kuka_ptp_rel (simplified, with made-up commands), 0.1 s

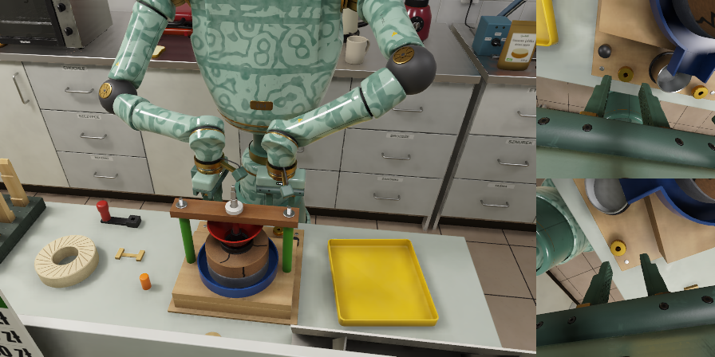R joints 39 25 -70 102 79 -113 24, 352 -94 96, 1 -1 -100, 98 -18 1, 39. L joints 80 18 -122 100 87 -68 110, 354 72 97, 1 -1 -100, 0 -100 1, 39. Torso joints 465. Base. Camera 1104 135 790, -78 -10 -62, -12 99 0

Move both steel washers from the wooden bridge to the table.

R: PTP_REL {A1 2.73, A2 0.29, A3 0.85, A4 0.81, A5 4.56, A6 -3.16, A7 11.34}
R: GRIP(34.3)
L: PTP_REL {A1 2.83, A2 1.07, A3 1.09, A4 0.81, A5 3.69, A6 -1.47, A7 -1.63}
L: GRIP(34.8)
